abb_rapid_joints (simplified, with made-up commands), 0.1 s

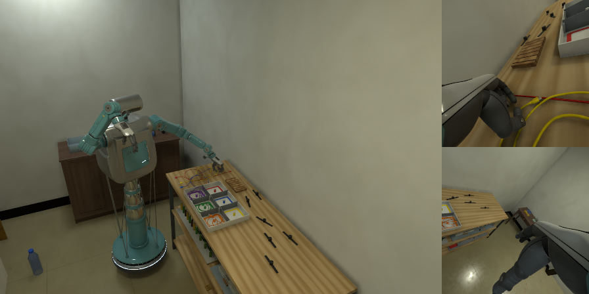R joints 114 32 -50 72 66 -115 30, 505 -258 638, 0 0 -100, 100 0 0, 96, tips 15 -12 123, 21 106 124, 4 106 125. L joints -16 58 3 66 82 -24 -5, 338 632 8, 10 -14 -98, -88 -47 -2, 4, tips 17 -33 107, 18 -61 108, 6 -44 74. Torso joints 451. Base. Camera 1847 -1009 1406, -60 66 -46, 73 68 3
T_ROB_R: MoveAbsJ [113.7,31.8,-49.8,72.4,65.7,-114.9,30.4], v10, fine, tool0;
T_ROB_R: g_MoveTo 96.0;
T_ROB_R: Set_thumb [15.0,-12.0,123.1];
T_ROB_R: Set_index [21.2,105.6,124.2];
T_ROB_R: Set_middle [4.0,106.3,125.3];
T_ROB_L: MoveAbsJ [-16.3,58.0,3.1,65.6,82.2,-24.4,-5.2], v10, fine, tool0;
T_ROB_L: g_MoveTo 4.3;
T_ROB_L: Set_thumb [17.5,-33.1,106.6];
T_ROB_L: Set_index [18.2,-61.2,108.1];
T_ROB_L: Set_middle [6.3,-43.5,74.1];
Set_torso [451.2];
Set_base [0.0,0.0,0.0];

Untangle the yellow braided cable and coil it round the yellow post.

T_ROB_L: MoveAbsJ [-14.5,57.0,2.6,63.5,83.3,-24.7,-8.0], v100, fine, tool0;
T_ROB_L: Set_thumb [17.5,-32.6,106.9];
T_ROB_L: Set_index [18.2,-61.4,108.3];
T_ROB_L: Set_middle [6.2,-43.7,74.9];
